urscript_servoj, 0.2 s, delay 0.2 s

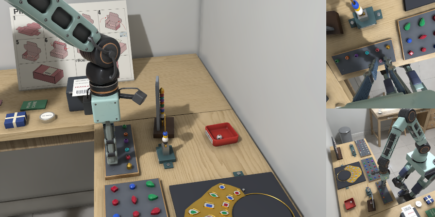R joints 20 28 34 115 -23 44 35, 456 65 40, -1 0 -100, -12 -99 1, 22. Torso joints 322. Base. Camera 404 -637 594, 22 82 -52, 96 -27 -2
servoj([0.3432, 0.4884, 0.5993, 2.0071, -0.3942, 0.7694, 0.6086])
rq_move(214)
set_torso([0.322])
set_base([0.000, 0.000, 0.0000])

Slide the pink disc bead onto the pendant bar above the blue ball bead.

servoj([0.3369, 0.4969, 0.5920, 2.0110, -0.4029, 0.7563, 0.6148])
